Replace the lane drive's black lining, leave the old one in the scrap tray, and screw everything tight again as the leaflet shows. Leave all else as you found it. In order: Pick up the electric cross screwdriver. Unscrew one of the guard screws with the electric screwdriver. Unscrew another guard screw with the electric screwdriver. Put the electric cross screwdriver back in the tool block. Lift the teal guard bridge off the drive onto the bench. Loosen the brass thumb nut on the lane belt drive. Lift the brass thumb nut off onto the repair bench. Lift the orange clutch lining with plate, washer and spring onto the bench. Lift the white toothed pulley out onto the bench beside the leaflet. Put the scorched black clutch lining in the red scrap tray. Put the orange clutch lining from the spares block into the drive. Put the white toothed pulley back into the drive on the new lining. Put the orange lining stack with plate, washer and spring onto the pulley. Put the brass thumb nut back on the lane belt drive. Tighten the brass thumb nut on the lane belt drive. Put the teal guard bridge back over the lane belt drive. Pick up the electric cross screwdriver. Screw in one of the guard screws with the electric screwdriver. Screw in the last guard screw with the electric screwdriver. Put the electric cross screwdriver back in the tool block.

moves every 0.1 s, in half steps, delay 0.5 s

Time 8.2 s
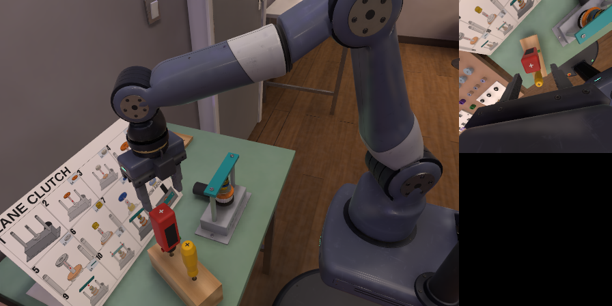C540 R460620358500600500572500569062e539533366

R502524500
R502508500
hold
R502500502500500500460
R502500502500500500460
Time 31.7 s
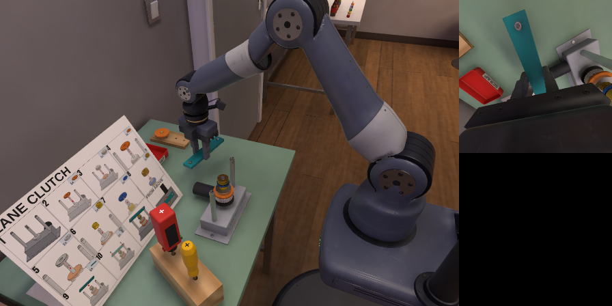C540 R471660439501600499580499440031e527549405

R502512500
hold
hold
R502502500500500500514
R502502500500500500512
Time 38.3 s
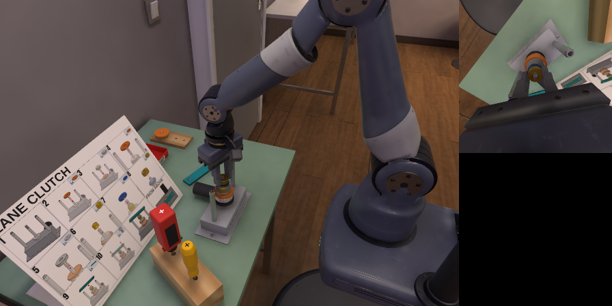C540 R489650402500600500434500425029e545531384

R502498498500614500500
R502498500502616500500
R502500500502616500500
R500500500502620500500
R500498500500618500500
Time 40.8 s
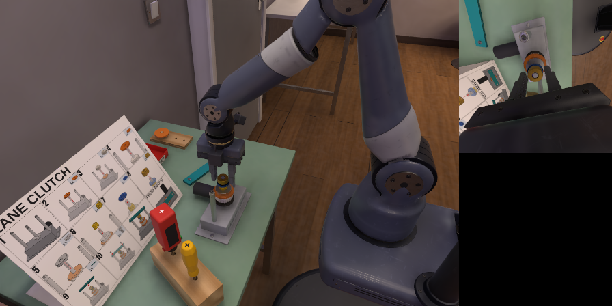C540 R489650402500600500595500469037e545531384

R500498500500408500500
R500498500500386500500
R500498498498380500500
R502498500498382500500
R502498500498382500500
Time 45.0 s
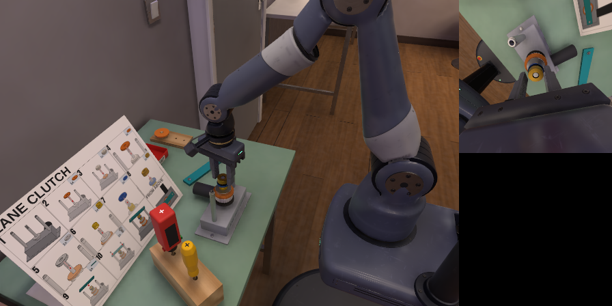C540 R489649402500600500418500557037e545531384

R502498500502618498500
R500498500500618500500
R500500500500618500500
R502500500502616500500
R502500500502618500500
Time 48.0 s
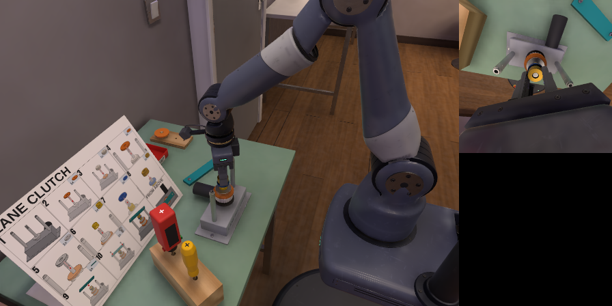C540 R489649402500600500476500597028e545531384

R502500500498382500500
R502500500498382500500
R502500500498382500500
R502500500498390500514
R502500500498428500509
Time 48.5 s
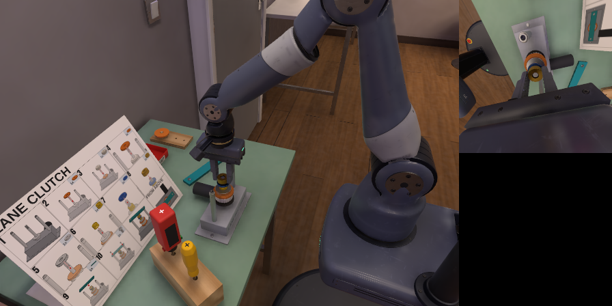C540 R489649402500600501406500534028e545530383

hold
R502498500500496500500
R502498500500508500500
R502498500500550500500
R502500500502594500500
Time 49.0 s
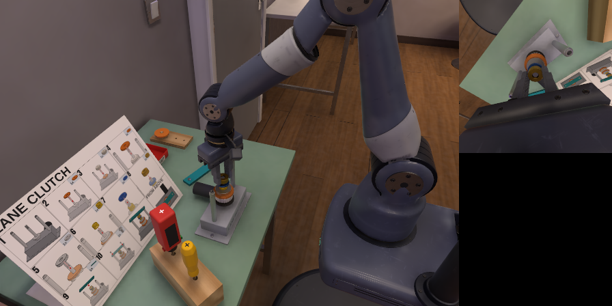C540 R489649402500600500433500425030e545531384

R502500500502614500500
R500498500502616500500
R500498500500616500500
R502498500500618500500
R502500500502616498500
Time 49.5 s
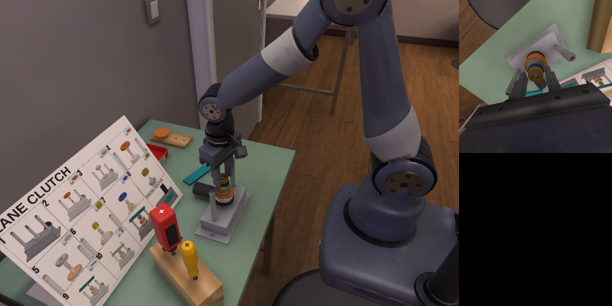C540 R489649402500600500431500428037e545531384

R502500500502618498500
R500500500500618500500
R502498502500618500500
R502498500502620500500
R502500500502618500500
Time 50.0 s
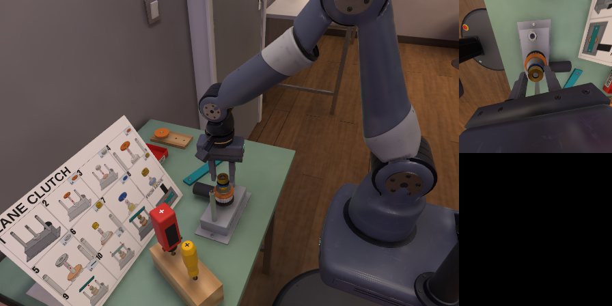C540 R489649402500600500401500516037e545530384

R500500500500618500500
R500500502500620500500
R502498500502620500500
R502498500502618498500
R502498500500618500500
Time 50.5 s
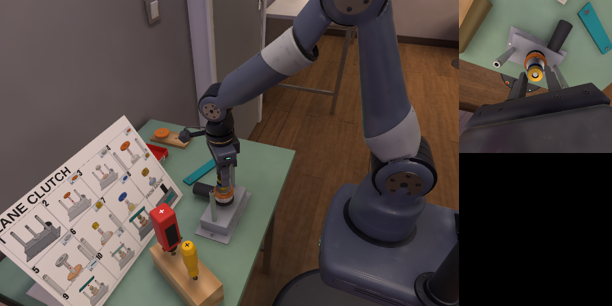C540 R489649402500600500480500598037e545530384

R502500500500616500500
R502500500500618500500
R500500500502618500500
R502498500502616500500
R502498500500610500463
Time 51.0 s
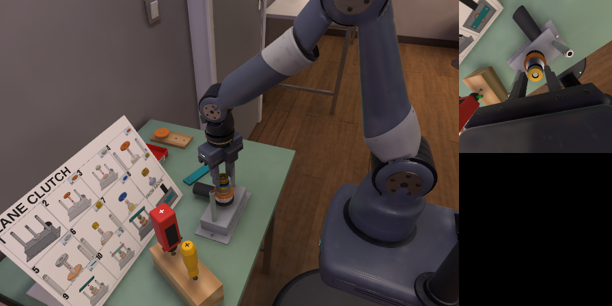C540 R489649402500600500579499562037e545531383

R502498500500570500500
R502500500
R502500500500504500500
hold
hold
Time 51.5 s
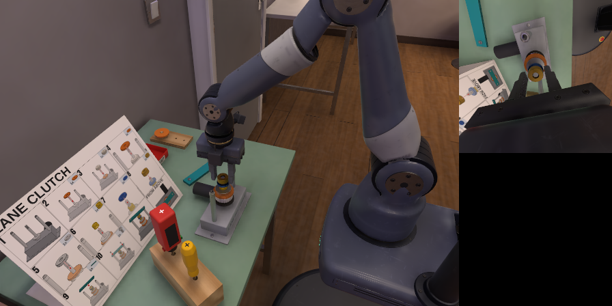C540 R489649402500600500591500459037e545530384

hold
hold
hold
hold
R502502498500450500500
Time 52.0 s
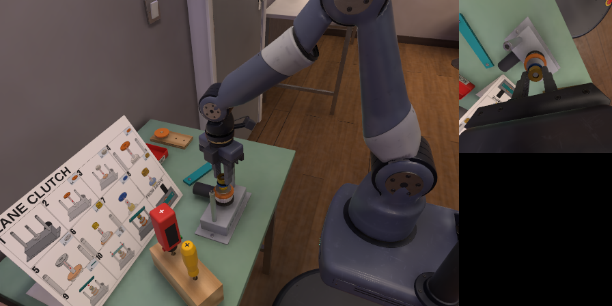C540 R489649402500600500574500433028e545530384

R502500498500402500500
R502500498498382500500
R502500498498380500500
R502500498498380500500
R502500498498382500500
R502500498498382500500
R502500498498380500500
R502500498498382500500
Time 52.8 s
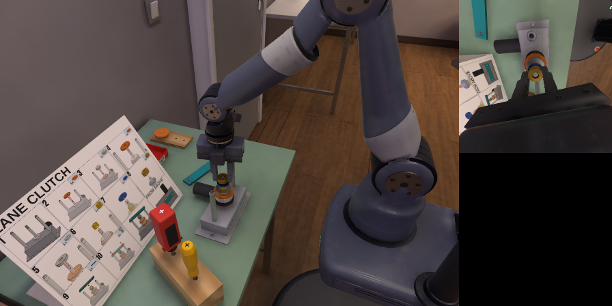C540 R489649402500600500598500483028e545530383

R502500498498384500500
R502500498498380500500
R502500498496380499500
R502500498496380499500
R502500498498382500500
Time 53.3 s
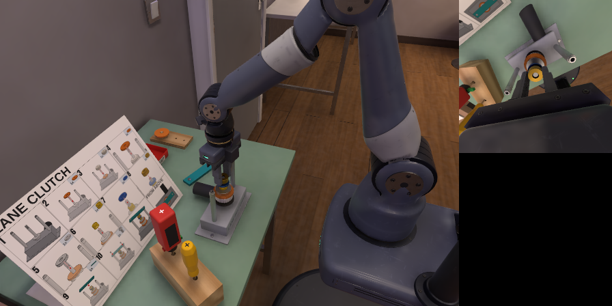C540 R489649402500600501559499581028e545530383

R502500498498382500500
R502500498498384500500
R502500498498382500500
R502500498498382500500
R502498500498382500500
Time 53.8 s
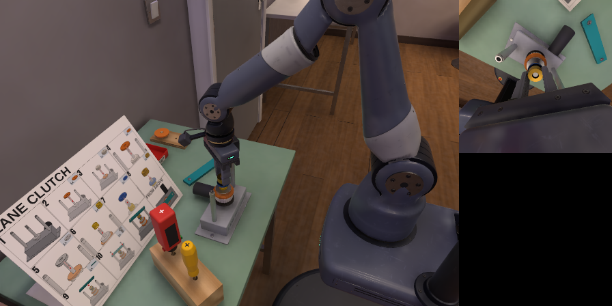C540 R489649402500600500446500584028e545530383

R502498500498380500500
R502498500498384500500
R502498500498390500500
R502498500500430500500
R502494500500474502500
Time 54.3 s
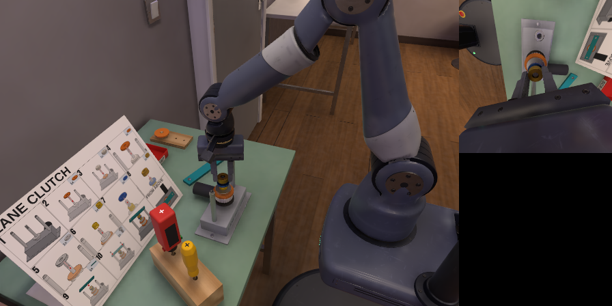C540 R489649402500600500400500501028e546530383

R502490500
R502488500
hold
hold
hold
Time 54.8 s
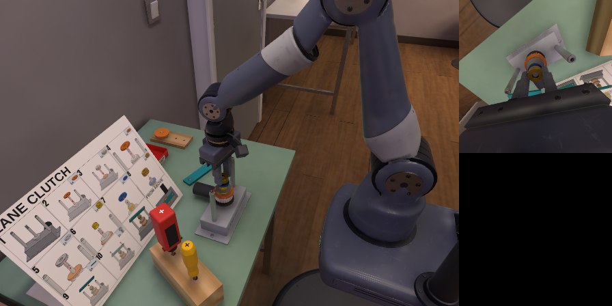C540 R489649402501600500441500419028e545530383

R502484502500504500500
R501468506500506500500
R503458521500508500500
R502456539500512500500
R501470563500518500500
R502490581500520500500
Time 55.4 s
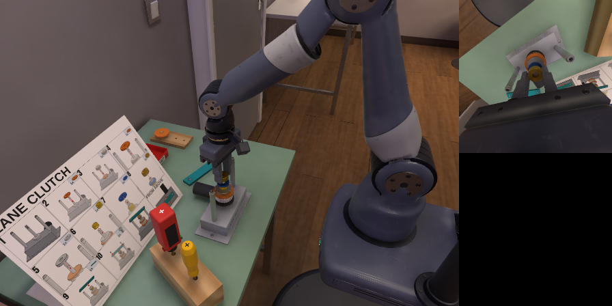C540 R489647402500600500443500418028e547530383

R504510594500520498500
R504526594502520500500
R503544587502522500500
R503560575502522500500
R501578561500520500500
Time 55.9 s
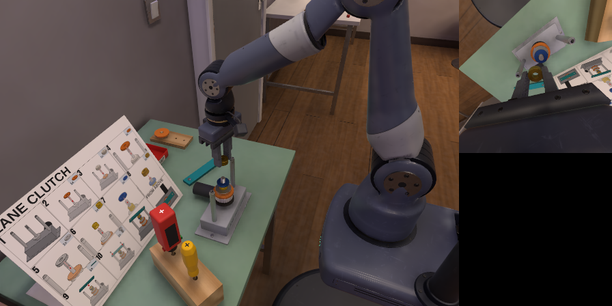C540 R489638410500600500435500424028e551528385

R501586545500520500500
R501594533502522500500
R503596521502522500500
R502594510502520500500
R501586506502518500500
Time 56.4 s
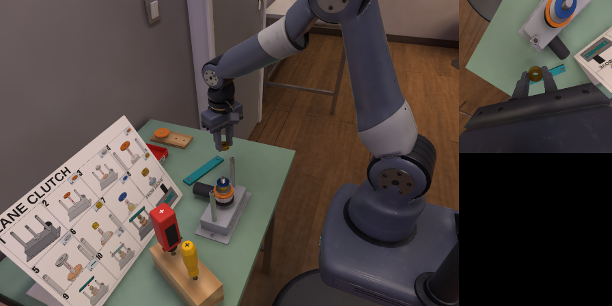C540 R490647434500600500421500439028e544535398

R502564502502512502500
R502544500500508502500
R502524500
R502510500
hold
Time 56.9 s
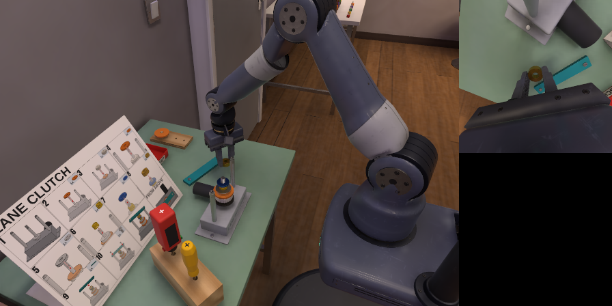C540 R490672442501600500411501455028e532548410

hold
R502502500500500500515
R502502500500500500512
hold
hold
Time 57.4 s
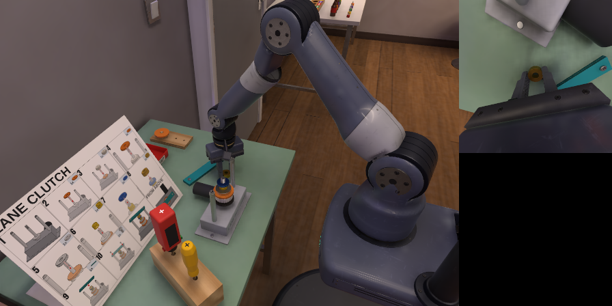C540 R490683443500600500408500461028e527555414

hold
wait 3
R502488498
R502468498500504500500
R501442496500512500527
R501418494500520500500
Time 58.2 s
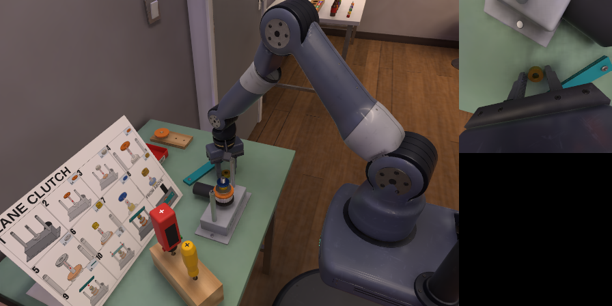C540 R490684443500600500408500461040e527555414

R501400490500526500500
R501392482500528500500
R500398470500528498500
R500402458500528498500
R501410441500528500500
R499426425500528500500
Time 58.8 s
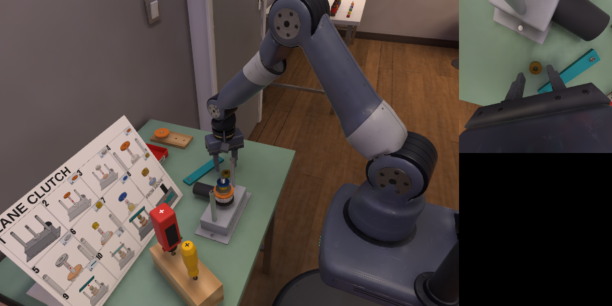C540 R490672442500600500405500469052e532548410

R499448411500530500500
R499470399498530500500
R500502403498528500500
R501534415500526498500
R502564436500526498500
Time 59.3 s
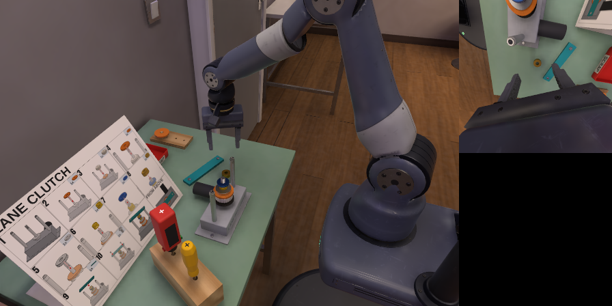C540 R490647435500600500400500493067e545534396

R500586460498526500500
R501586480498522502500
R503568492500514502500
R502540498500508500500
R502518500
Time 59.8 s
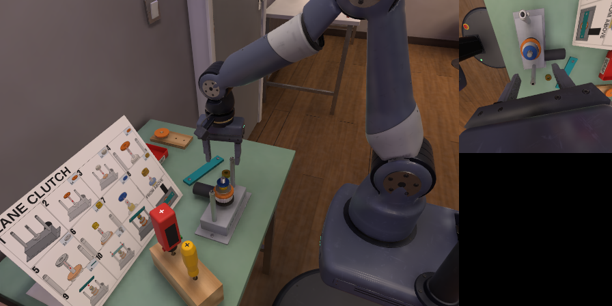C540 R489641408500600501402500522067e550529384

hold
hold
R502500500500500502460
R502500500500500500460
R502498500500500500460
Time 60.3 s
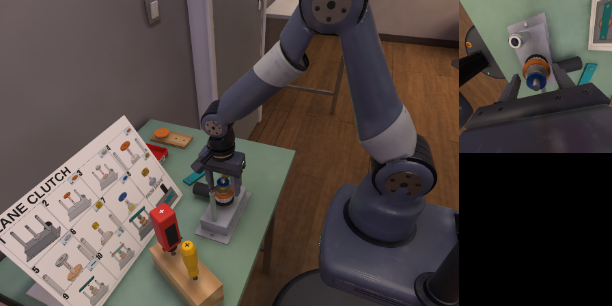C540 R489660402501600500408500538067e538535386

R502498500500498500490
R502498500500500500490
R502498500500500500490
hold
hold
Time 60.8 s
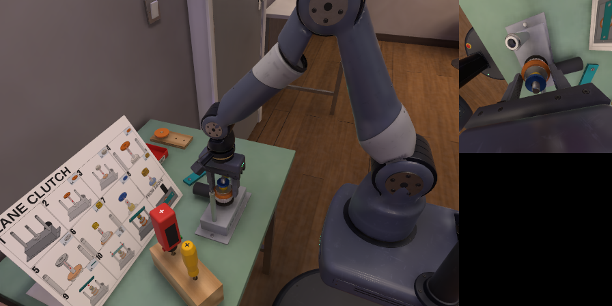C540 R489661402500600500408500538058e537535386

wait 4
R502496500
hold
hold
hold
R502482500
R502464500
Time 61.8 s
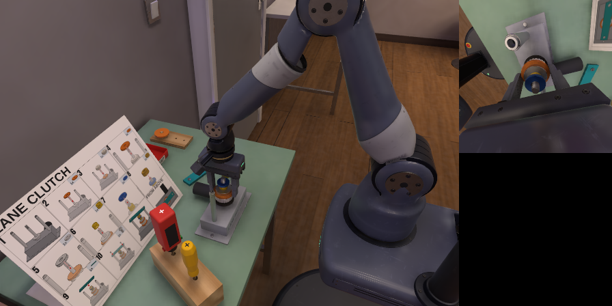C540 R489661402500600500408500538056e537535386

R502440500
R502418500
R503406507
R506408515
R512428530
R515452547
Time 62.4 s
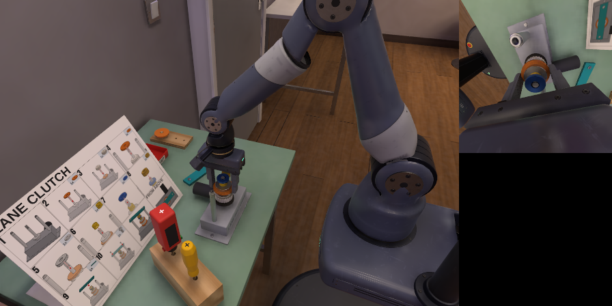C540 R489657402500600500408500538056e540534385

R521482564
R527508577
R530528583
R529538587
R529542587
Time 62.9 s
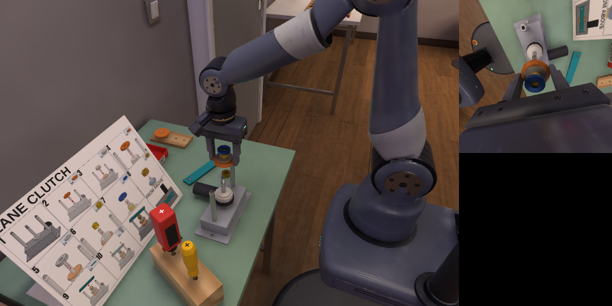C540 R490635405500600500408500538056e554527382

R529542587
R527544579
R523548564
R517552549
R512552538
